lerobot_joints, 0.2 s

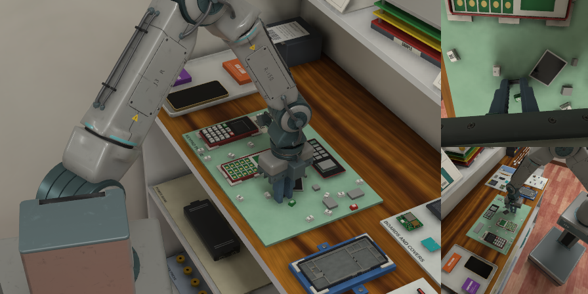R joints 49 41 -16 114 23 28 -105, 277 -406 21, 0 0 -100, 40 -91 0, 15. Torso joints 567. Base. Camera -818 -54 1094, 76 -15 -64, -19 -98 0
{"j1.pos": 48.7, "j2.pos": 41.5, "j3.pos": -16.3, "j4.pos": 113.9, "j5.pos": 23.0, "j6.pos": 27.8, "j7.pos": -105.4, "grip.pos": 14, "t1.pos": 566.9, "forward.pos": 0.0, "left.pos": 0.0, "turn_left.pos": 0.0}

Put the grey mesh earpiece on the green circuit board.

{"j1.pos": 48.2, "j2.pos": 40.2, "j3.pos": -16.9, "j4.pos": 114.1, "j5.pos": 22.5, "j6.pos": 28.9, "j7.pos": -105.0, "grip.pos": 11, "t1.pos": 566.9, "forward.pos": 0.0, "left.pos": 0.0, "turn_left.pos": 0.0}
